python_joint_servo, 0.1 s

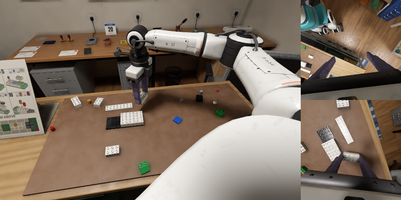R joints 84 56 -84 87 -94 90 8, 509 -353 947, 1 -1 -100, 38 -93 1, 62. L joints 2 132 25 95 137 -106 21, 332 376 1275, 0 0 -100, 0 100 0, 128. Torso joints 397. Base. Head -43 43. Camera 131 -56 1372, 54 -50 -68, -68 -73 0
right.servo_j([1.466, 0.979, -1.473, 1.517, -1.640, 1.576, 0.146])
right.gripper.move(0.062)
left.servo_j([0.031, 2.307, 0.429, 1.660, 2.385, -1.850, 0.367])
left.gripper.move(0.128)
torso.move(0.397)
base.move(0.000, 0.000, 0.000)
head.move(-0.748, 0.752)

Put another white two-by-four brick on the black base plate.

right.servo_j([1.476, 0.896, -1.466, 1.536, -1.633, 1.598, 0.082])
right.gripper.move(0.052)
